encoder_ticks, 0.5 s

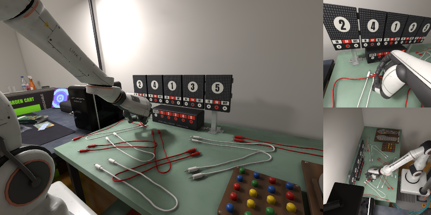R joints -22 -10 140 -81 23 127, 555 148 825, 31 37 -88, 81 -58 4, 0, tips 24 54 155, 28 79 157, 9 64 88, -14 61 79, -31 59 72. Torso joints 328. Base. Camera 47 -379 1097, 77 58 -28, 59 -81 -6
1794,1930,3645,1132,2311,3492,0,24,54,155,28,79,157,9,64,88,-14,61,79,-31,59,72,328,0,0,2048

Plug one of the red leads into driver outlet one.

1713,2049,3500,1197,2711,3526,0,26,70,147,29,62,147,9,64,88,-14,62,79,-31,59,73,328,0,0,2048
